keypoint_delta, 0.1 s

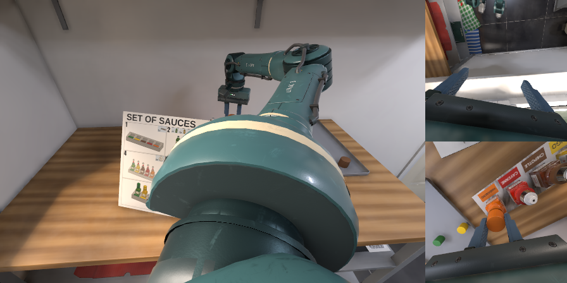R 78 381 680, -1 100 1, -95 -1 30, 34. L -463 145 -165, 0 100 0, -25 0 -97, 110. Base. Head -76 36. Camera 1399, 0 59 81, 100 0 0

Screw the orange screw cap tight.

R500500500493500498507500502 L500500500 B500500500
